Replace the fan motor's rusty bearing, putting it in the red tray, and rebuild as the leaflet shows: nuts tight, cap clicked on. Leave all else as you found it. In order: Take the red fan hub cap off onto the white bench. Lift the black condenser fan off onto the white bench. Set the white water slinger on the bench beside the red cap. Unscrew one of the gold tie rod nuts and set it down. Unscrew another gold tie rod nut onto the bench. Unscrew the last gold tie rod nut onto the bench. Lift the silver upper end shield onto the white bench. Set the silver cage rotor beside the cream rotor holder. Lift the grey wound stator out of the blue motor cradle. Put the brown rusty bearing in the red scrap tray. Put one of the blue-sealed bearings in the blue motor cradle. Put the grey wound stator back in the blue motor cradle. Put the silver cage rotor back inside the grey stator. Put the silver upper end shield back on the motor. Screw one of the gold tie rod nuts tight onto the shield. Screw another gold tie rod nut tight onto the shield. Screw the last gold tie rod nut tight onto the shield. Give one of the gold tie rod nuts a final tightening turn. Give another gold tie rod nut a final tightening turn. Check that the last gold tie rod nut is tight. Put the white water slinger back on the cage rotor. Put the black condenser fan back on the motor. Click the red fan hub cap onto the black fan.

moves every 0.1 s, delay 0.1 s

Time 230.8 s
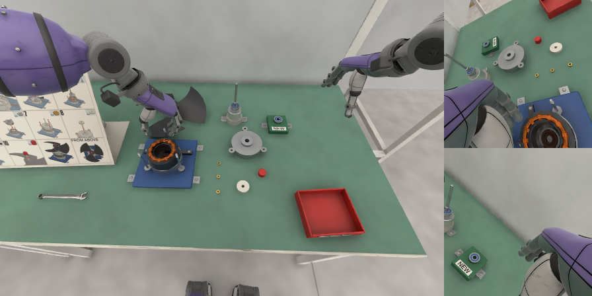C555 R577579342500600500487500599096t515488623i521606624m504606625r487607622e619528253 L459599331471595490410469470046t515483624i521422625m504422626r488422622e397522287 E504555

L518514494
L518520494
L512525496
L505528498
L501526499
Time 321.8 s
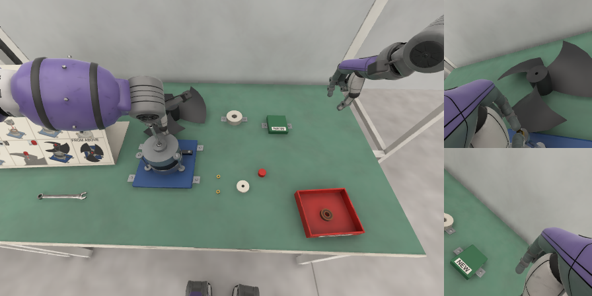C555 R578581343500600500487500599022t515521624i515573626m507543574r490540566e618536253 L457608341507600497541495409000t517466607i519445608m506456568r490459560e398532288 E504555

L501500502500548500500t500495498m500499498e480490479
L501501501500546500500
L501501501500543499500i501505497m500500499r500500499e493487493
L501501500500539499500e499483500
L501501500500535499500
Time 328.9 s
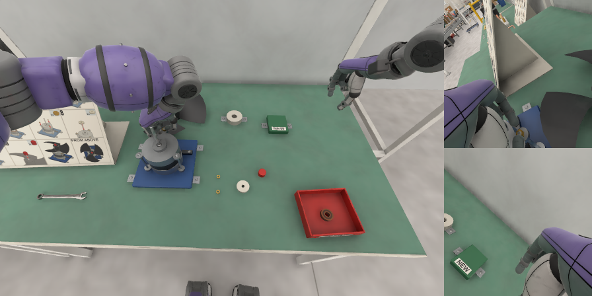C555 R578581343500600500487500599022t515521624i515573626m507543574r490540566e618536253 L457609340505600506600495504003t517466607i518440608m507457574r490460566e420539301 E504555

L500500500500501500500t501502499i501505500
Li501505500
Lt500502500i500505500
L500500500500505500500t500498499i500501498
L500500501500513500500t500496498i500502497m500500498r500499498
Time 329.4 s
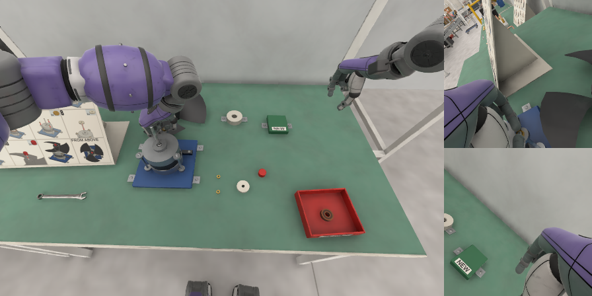C555 R578581343500600500487500599022t515521624i515573626m507543574r490540566e618536253 L457609340505600506600495503001t518468606i519446609m507457574r490460566e420539301 E504555

L500501501500525500500m500500497r500500497e488491496
L499500502500537500500t500496498i501505498m500500497r500500497
L498500502500545500500m500500497r500500497
L499500502500549500500t501495498i501507497m500500497r500500497e471488483
L499501502500549500500m500500497r500500497
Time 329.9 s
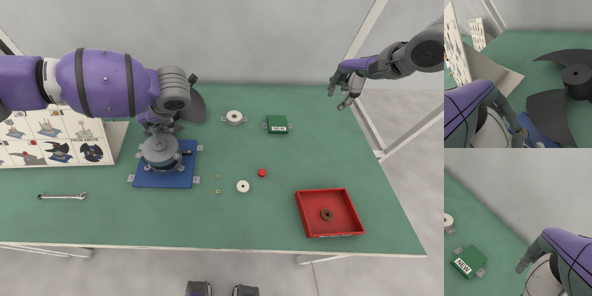C555 R578581343500600500487500599022t515521624i515573626m507543574r490540566e618536253 L457608341507600502584495446000t517466606i519445608m507456570r490459562e409534296 E504555

L500501502500548500500
L500501502500547500500m500500497r500499497e472490477
L501501502499548500500
L501501501499548500500m500500497r500499498
L501501501500548499500e484490483
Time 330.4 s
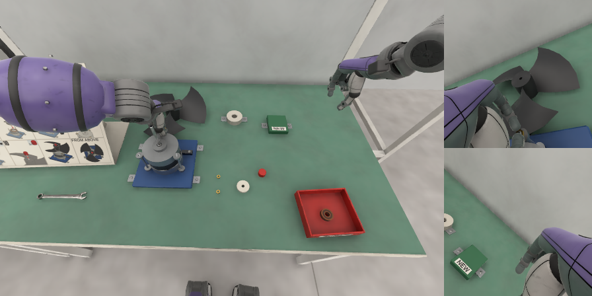C555 R578581343500600500487500599022t515521624i515573626m507543574r490540566e618536253 L457609342505600495505495400000t517466606i519445608m507456565r490458557e395529285 E504555

L501502500500545499500m500499498r500499499
L502502500500540500500
L502502499499535500500e505481506
L501502499499531500500
L501501500500528500500e505495505
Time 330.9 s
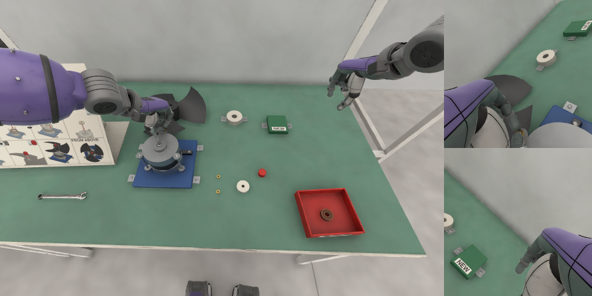C555 R578581343500600500487500599022t515521624i515573626m507543574r490540566e618536253 L457608342501600493443495418000t517465606i519445608m507455563r490458557e394520284 E504555

L501501500500526500500e500512500
L501502500500526500500e499523499
L501502499500533500500e501531501
L501502499499539500500
L501502499499544500500
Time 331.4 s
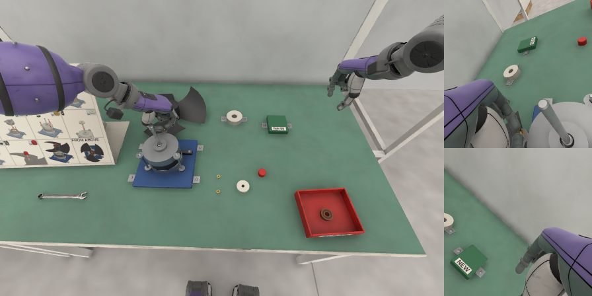C555 R578581343500600500487500599022t515521624i515573626m507543574r490540566e618536253 L458609342497600493406495465000t517466606i519445608m507455563r490458557e395531285 E504555

L501501498500547500500
L501502498500548500500
L501502498499548500500
L500502498499548501500e537504525
L500502498500548501500
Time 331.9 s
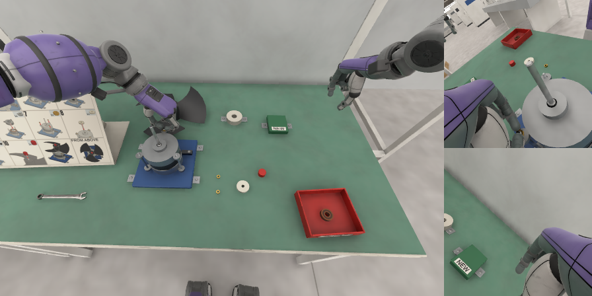C555 R578581343500600500487500599022t515521624i515573626m507543574r490540566e618536253 L459609342494600497408496540000t517466606i519445608m507455563r490458557e410537296 E504555

L500502497500550501500
L499502497500549501500e537500518
L499502498500548501500
L499502498500548501500e528494512
L498502498500549501500
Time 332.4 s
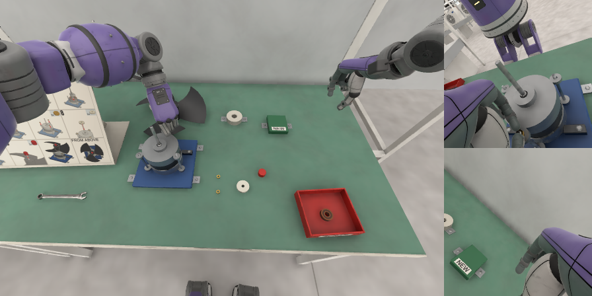C555 R578581343500600500487500599022t515521624i515573626m507543574r490540566e618536253 L459609341495600504481495598000t517466606i519445608m507455563r490458557e428536305 E504555

L498502498500548502500
L498501499500543502500e511492504
L498501499500534501500
L499501500500521501500
L499501500t501494496i501506497m500500499r500499499
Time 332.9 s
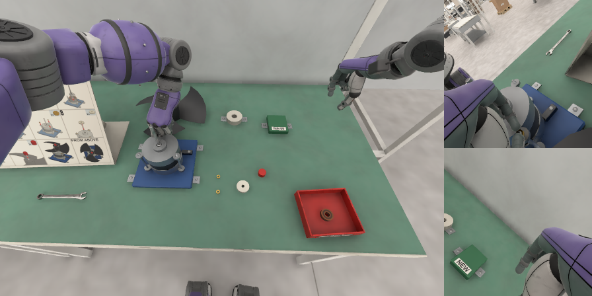C555 R578581343500600500487500599022t515521624i515573626m507543574r490540566e618536253 L458609340498600507543495590000t517466607i519446608m507455563r490458557e432533306 E504555

hold
hold
L500500500500500500500
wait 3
L500501500t501495497i501504498
Lt500499499i500501499
L499501500t500501500i500499500
L499501500500496500500t500502500i500498500
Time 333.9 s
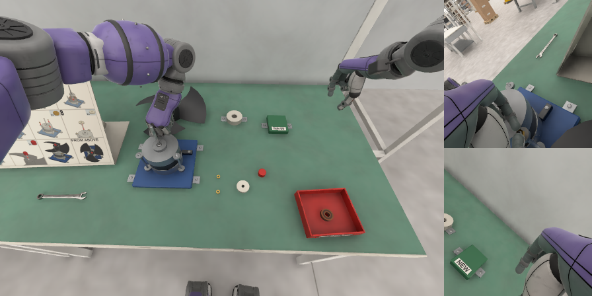C555 R578581343500600500487500599022t515521624i515573626m507543574r490540566e618536253 L458609340498600507547495588001t518466606i519445608m507455562r490457556e432533306 E504555

L500501501500478500500t500503500i500498500
L501501502500459500500t500503500i499497500
L501501502500449500500i499494500m500501504r500502503e490507496
L501500502500447500500t500499500m500502507r500501505
L500499502500447500500m500501508r500501505
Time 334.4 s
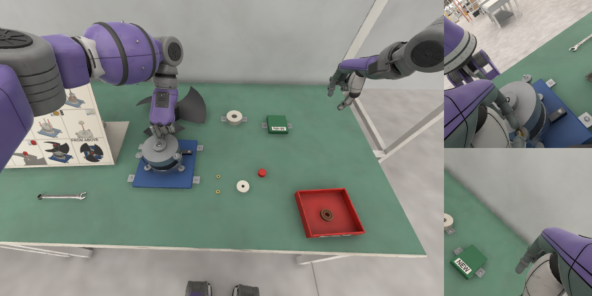C555 R578581343500600500487500599022t515521624i515573626m507543574r490540566e618536253 L459609341494600504480495598006t518469606i518439608m507457566r490458558e428536304 E504555

L500500502500448500500m499500506r500501506e468501487
L499500502500447500500m499499504r500501505
L499500502500447499500m500500502r500501504
L499500502501447499500m500500502e458495475
L498500502501447499500
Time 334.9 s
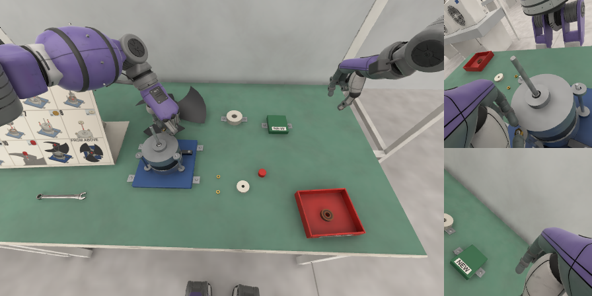C555 R578581343500600500487500599022t515521624i515573626m507543574r490540566e618536253 L458609342492600497408494539006t518468606i518438608m506457573r490459566e409536296 E504555

L498499501501448499500
L498500500500447499500e467488473
L499499500501454499500
L499500500501460500500e485480486
L499500499501463500500
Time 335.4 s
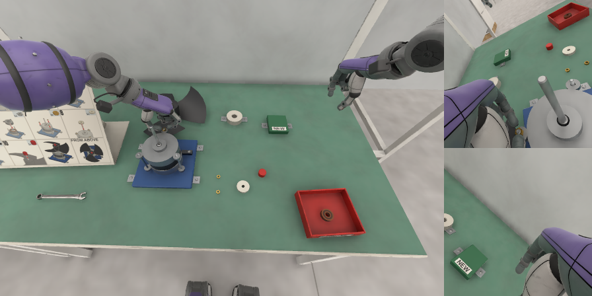C555 R578581343500600500487500599022t515521624i515573626m507543574r490540566e618536253 L457609342497600493408494462006t518468606i518438608m506457574r490460566e395529285 E504555

L499499499500466499500
L500500498500469499500e495494494
L500500499500470500500
L499500499500467500500
L498501500500463500500
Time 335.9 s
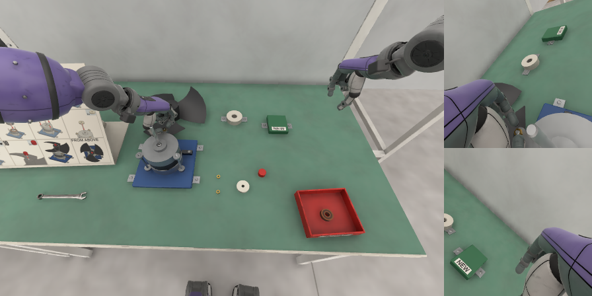C555 R578581343500600500487500599022t515521624i515573626m507543574r490540566e618536253 L457609342501600492445494417006t518468606i518438608m506457574r490460566e392526282 E504555

L499500501501459500500
L499499500501453500500e509512510
L499499499501449500500
L499500499500447500500
L500500498500445501500e530511527
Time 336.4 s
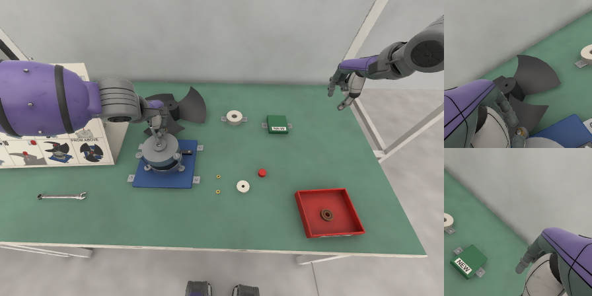C555 R578581343500600500487500599022t515521624i515573626m507543574r490540566e618536253 L457609341507600496522495403006t518468606i518438608m506457574r490460566e397533287 E504555

L500501498500446501500
L501501498500446501500e536511526
L501501497499446501500
L502500498499448501500
L502501497498455500500e528511514
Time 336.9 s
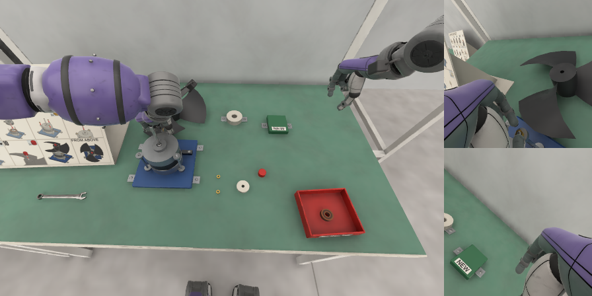C555 R578581343500600500487500599022t515521624i515573626m507543574r490540566e618536253 L457609341507600504593495462006t518468606i518438608m506457574r490460566e414539298 E504555

L502501498499465500500
L501499499499480501500
L501500499
L501500500500499500500
hold
